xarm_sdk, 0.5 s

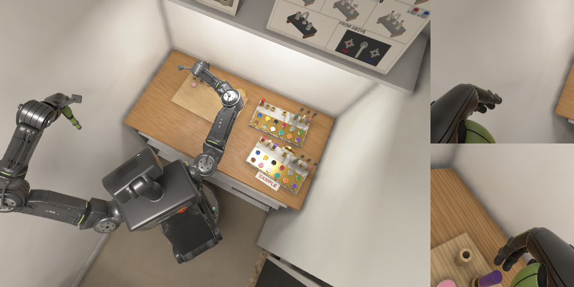R 619 -477 92, 0 0 -100, 82 -57 0, 30, tips 15 24 125, 24 69 126, 6 69 125, -10 40 66, -22 39 59. L 401 128 535, 0 0 -100, -100 0 0, 96, tips 15 12 123, 21 -106 124, 4 -106 125, -13 -107 122, -28 -104 102. Base. Camera -180 -152 1304, 28 -15 -95, -48 -88 0
right.set_servo_cartesian([619.2, -477.2, 92.2, 179.9, 0.1, 55.1])
right.set_gripper_position(265)
right.move_thumb(15.1, 24.3, 124.7)
right.move_index(23.8, 69.0, 125.6)
right.move_middle(6.1, 69.5, 125.5)
right.move_ring(-9.7, 40.3, 65.8)
right.move_little(-21.5, 39.0, 59.3)
left.set_servo_cartesian([401.2, 128.3, 534.9, 180.0, -0.2, -90.2])
left.set_gripper_position(850)
left.move_thumb(15.0, 12.0, 123.1)
left.move_index(21.1, -105.6, 124.2)
left.move_middle(4.0, -106.2, 125.3)
left.move_ring(-12.5, -106.9, 121.5)
left.move_little(-28.1, -104.4, 102.2)
base.move(0.0, 0.0, 0.0)

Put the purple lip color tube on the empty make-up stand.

right.set_servo_cartesian([619.5, -478.0, 79.5, 179.6, -0.2, 55.1])
right.set_gripper_position(264)
right.move_thumb(15.3, 24.4, 124.7)
right.move_middle(6.8, 69.3, 125.1)
right.move_ring(-9.8, 40.2, 65.2)
right.move_little(-21.4, 39.0, 59.4)
left.set_servo_cartesian([401.2, 128.4, 534.7, 180.0, -0.2, -90.2])
